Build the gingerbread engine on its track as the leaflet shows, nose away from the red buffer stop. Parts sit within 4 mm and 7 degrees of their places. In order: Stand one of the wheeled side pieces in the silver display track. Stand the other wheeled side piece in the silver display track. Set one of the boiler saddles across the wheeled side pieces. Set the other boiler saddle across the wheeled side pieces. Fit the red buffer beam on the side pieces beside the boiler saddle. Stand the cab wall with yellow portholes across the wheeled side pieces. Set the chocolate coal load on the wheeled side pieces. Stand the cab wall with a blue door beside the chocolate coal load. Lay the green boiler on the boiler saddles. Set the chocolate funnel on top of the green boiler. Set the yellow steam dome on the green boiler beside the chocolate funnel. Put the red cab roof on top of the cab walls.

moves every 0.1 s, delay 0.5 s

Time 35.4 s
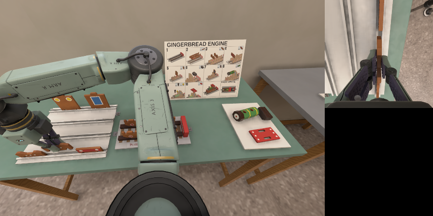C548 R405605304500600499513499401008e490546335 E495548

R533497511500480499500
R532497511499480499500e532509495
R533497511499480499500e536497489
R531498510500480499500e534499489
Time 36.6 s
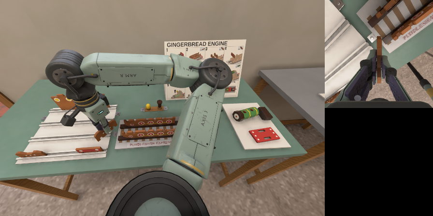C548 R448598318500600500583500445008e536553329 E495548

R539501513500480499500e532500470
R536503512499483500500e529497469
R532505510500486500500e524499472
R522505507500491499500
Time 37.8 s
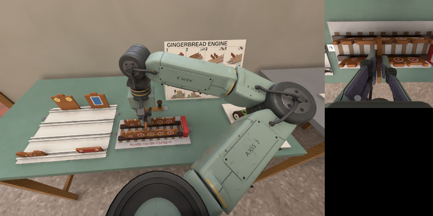C548 R484600329500600500600500506008e569554303 E495548

R499511500
R500511500
R501510500
R500510500
R500508500
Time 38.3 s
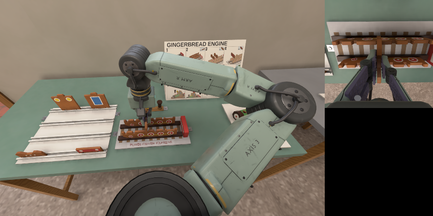C548 R484601329501600500600499507008e568554303 E495548

R500506500
hold
hold
hold
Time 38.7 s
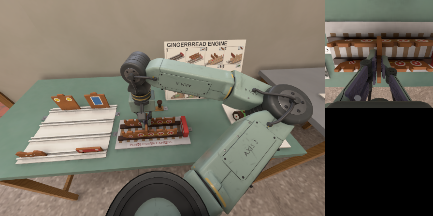C548 R484605329501600501600499507008e569556303 E495548

R500500500500500500516
hold
hold
hold
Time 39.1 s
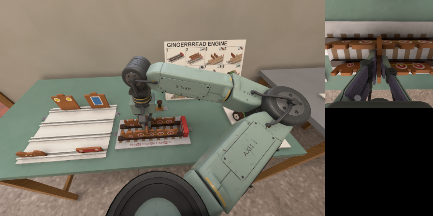C548 R484608329501600501600499507008e569558304 E495548

hold
hold
R500497500
R500492500
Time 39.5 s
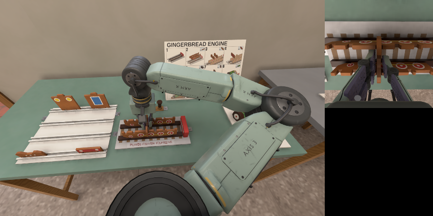C548 R484608329501600501600499507017e569558304 E495548

R500490500
R499491500
R500495500
R500498500
hold
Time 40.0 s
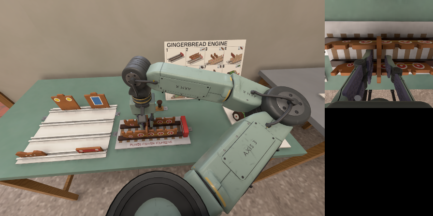C548 R484607329501600501600499507024e569557304 E495548

hold
R499491500500500500540
R495482499500501500540
R480479495500506500540
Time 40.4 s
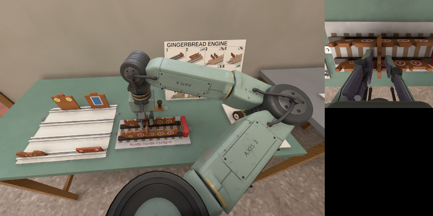C548 R483604329501600501600499507024e569556303 E495548

R464485491500512500540
R452493488500516500500e463469525
R450500486500518500500e459474526
R451503486500519501500e457491531
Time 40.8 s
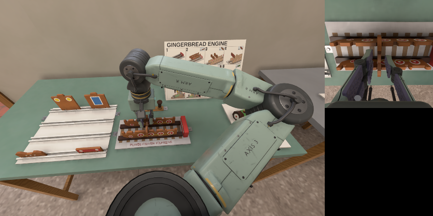C548 R483601329500600501600499507025e569555303 E495548

R452504488500520501500e457497531
R455504489500519501500e457502529
R457504489500519501500e457503525
R458504488500519501500e457508524
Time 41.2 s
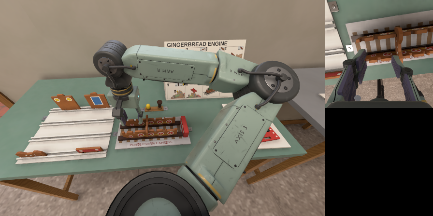C548 R468596325501600500599499490057e559545311 E495548

R458504489500520501500e457504519
R459503490501519501500e458502515
R460502490501519501500e457506514
R459503489500520501500e456504511
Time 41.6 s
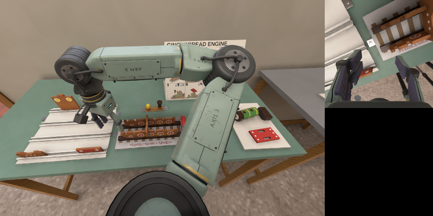C548 R449598320501600500593499463068e540542323 E495548

R460504489500520501500
R460503489500519501500e459496503
R459502489501519501500e457506505
R458503489500519501500e456508503
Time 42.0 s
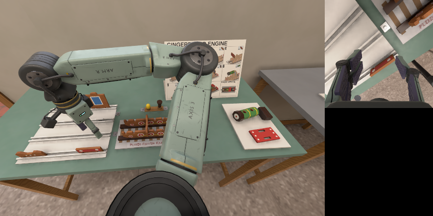C548 R434599317501600500581499442068e522543331 E495548

R458504489500519501500
R455504488500519501500
R454503488501519501500
R450504487501519501500
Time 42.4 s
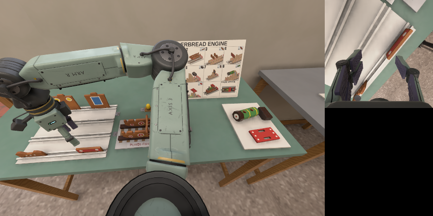C548 R415600311501600500559499419068e504543334 E495548

R450504487501518501500
R458504489500515501500
R468504492500511501500
R479504495501506501500
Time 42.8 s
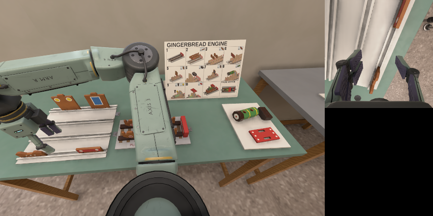C548 R397602307500600499535499406068e485544334 E495548

R488503497501503501500
hold
R499500500
hold
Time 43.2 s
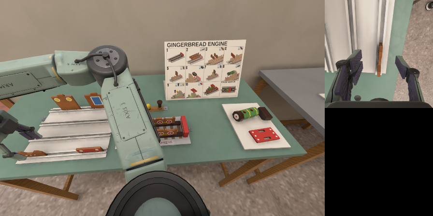C548 R378604302501600499511499401068e466544328 E495548

hold
R500508500499499500460
R499517500499499500460
R500523500499499500460
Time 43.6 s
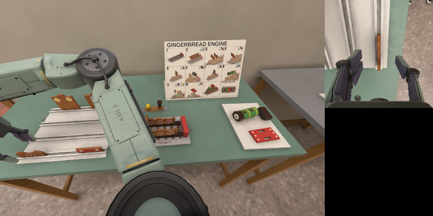C548 R374605301500600500507500400068e460545326 E495548

R500522499500500500460
R500518500
R500511500
hold
hold
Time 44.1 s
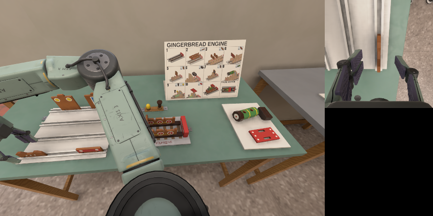C548 R373608301500600499508499400063e460546327 E495548

hold
R500500500500500500497
hold
hold
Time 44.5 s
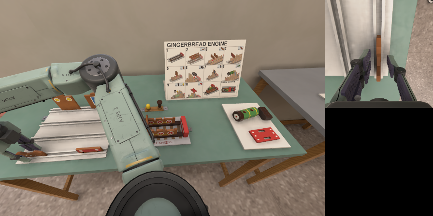C548 R373615300500600499508499400029e460550327 E495548

hold
R500500500500500500489
hold
hold
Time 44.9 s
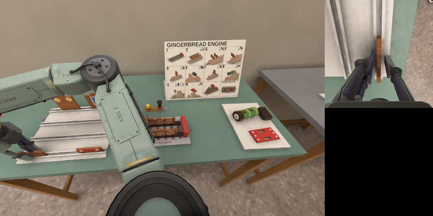C548 R373616301500600499508499400021e460550327 E495548

hold
hold
hold
R500493500
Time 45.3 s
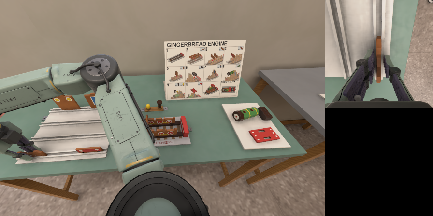C548 R373616301500600499508499400019e460550327 E495548

R500487500
R500487500
R500492500
R500496500
hold
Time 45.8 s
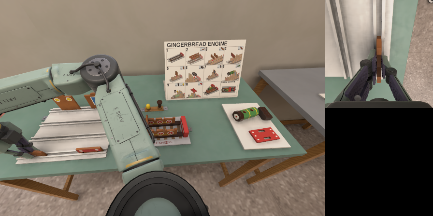C548 R374616301500600499508499400008e460550327 E495548

hold
hold
R509497502500497500500
R519493505500493500500
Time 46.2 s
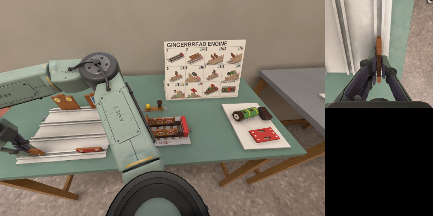C548 R373611301500600499508499400008e460548327 E495548

R533491510500488500500
R542492513500484500500
R547493514500481500500
R545494513500480499500
R542495512499480499500
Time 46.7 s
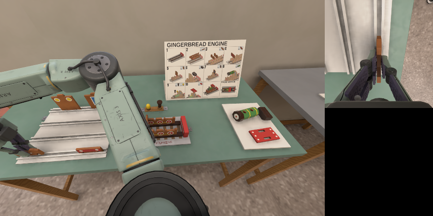C548 R375611301500600499509499400008e461547327 E495548

R540495512499480499500
R540495511500480499500
R539494511500479499500
R538495511500480499500
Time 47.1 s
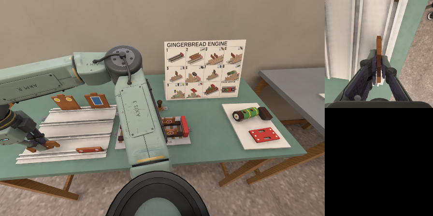C548 R390607305499600500530500405008e477545333 E495548

R537495511499480499500
R536495510500480499500
R536495510500480499500
R537495511500480499500
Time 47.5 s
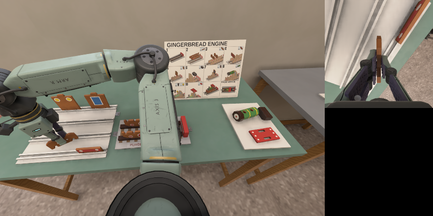C548 R407605310499600500555500417008e494547335 E495548

R537495511499481499500
R537495511499481499500
R538495511500480500500e540500486
R539495511500480500500e542499483
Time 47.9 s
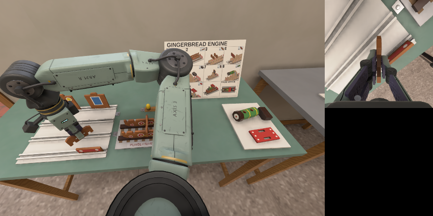C548 R422603314499600500577500436008e510550336 E495548

R542495512500480499500e544494478
R543497512500481499500e543498476
R545497513500481499500e544497472
R541500511500484499500e539497472
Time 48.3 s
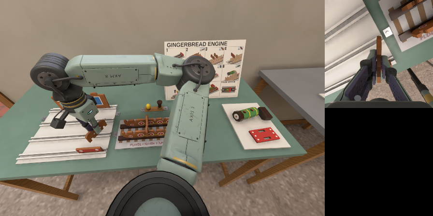C548 R438600319500600500592500460008e526554334 E495548

R534503510500487499500e530501477
R522505507500492500500e518506486
R512504504499496500500
hold
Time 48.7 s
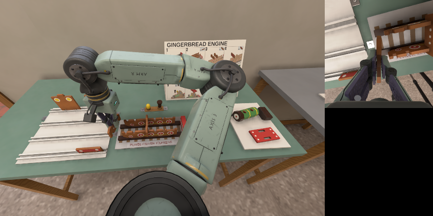C548 R455599324500600500599500487008e544553325 E495548

hold
R500500500
hold
R500501500
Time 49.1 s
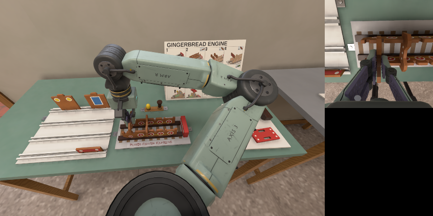C548 R469599328499600500600501506008e557554315 E495548

R500504500501500500500
R500508500
R501511500
R500511500
R500511500
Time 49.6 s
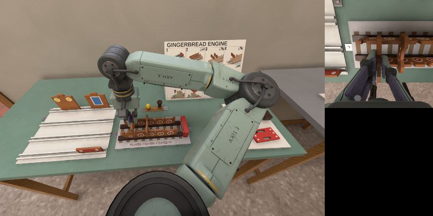C548 R470600328500600499600500507008e558555315 E495548

R500510500
R500508500
R500505500
R500503500
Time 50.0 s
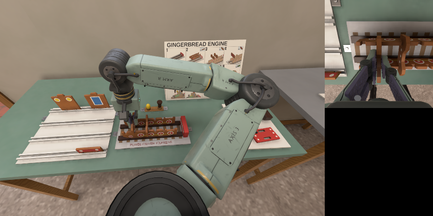C548 R470603328500600500600500507008e559556315 E495548

R500501500
hold
hold
R500500500500500500516
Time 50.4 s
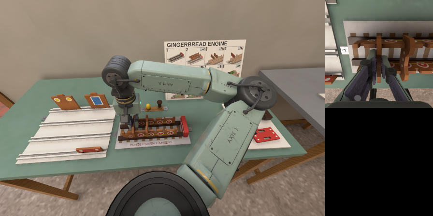C548 R470607328500600500600500507008e559558315 E495548

hold
hold
hold
hold
hold
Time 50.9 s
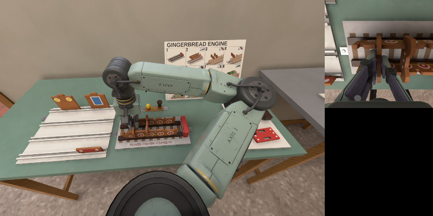C548 R470608328500600500600500507008e559559315 E495548

R500497500
R500492500
R500490500
R500492500
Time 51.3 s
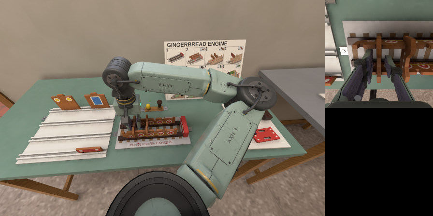C548 R470608328500600500600500507024e559559315 E495548

R500495500
hold
hold
hold
R500491500500500499540
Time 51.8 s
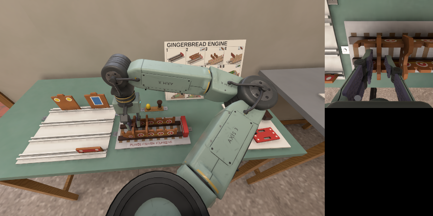C548 R470605328500600500600500507024e559558315 E495548

R499481499500501500540
R491480495500507500540
R484488491500513500540
R479495489500518500500
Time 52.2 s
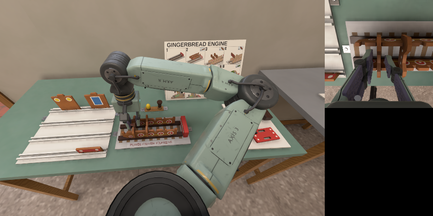C548 R470604328500600500600500507024e559557315 E495548

R479499489500520500500
R482501490500520500500
R482502490500520500500
R483503490500520500500
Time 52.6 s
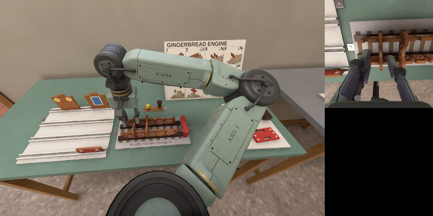C548 R468598327500600500600500501038e557553315 E495548

R483503490500520500500e484500511
R484504491500519501500e485504511
R484504492500519501500e486499509
R485504491500520500500e483502511
